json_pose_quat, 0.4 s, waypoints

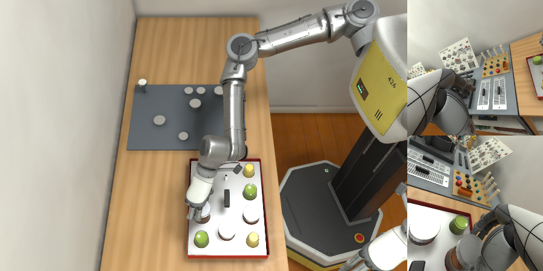R 701 124 110, -1 -1 -100, 68 73 -1, 52, tips 13 16 134, 26 84 135, 7 84 135, -11 47 60. L 384 450 361, 0 0 -100, -95 -30 0, 104, tips 9 10 133, 25 -112 135, 6 -113 135, -11 -113 131. Base. Camera 809 595 1268, -13 -54 -83, -97 24 0
{"right": {"position": [0.701, 0.124, 0.110], "rotation": [0.002, -0.367, -0.930, 0.004], "gripper": 0.052, "thumb": [0.013, 0.016, 0.134], "index": [0.026, 0.084, 0.135], "middle": [0.007, 0.084, 0.135], "ring": [-0.011, 0.047, 0.060]}, "left": {"position": [0.384, 0.450, 0.361], "rotation": [0.002, 0.805, -0.593, 0.000], "gripper": 0.104, "thumb": [0.009, 0.010, 0.133], "index": [0.025, -0.112, 0.135], "middle": [0.006, -0.113, 0.135], "ring": [-0.011, -0.113, 0.131]}, "base": [0.000, 0.000, 0.000]}

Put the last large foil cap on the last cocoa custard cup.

{"right": {"position": [0.701, 0.123, 0.103], "rotation": [0.000, -0.368, -0.930, 0.001], "gripper": 0.038, "thumb": [0.014, 0.028, 0.133], "index": [0.025, 0.076, 0.135], "middle": [0.007, 0.078, 0.134], "ring": [-0.011, 0.046, 0.061]}, "left": {"position": [0.384, 0.449, 0.362], "rotation": [0.001, 0.805, -0.593, 0.000]}}
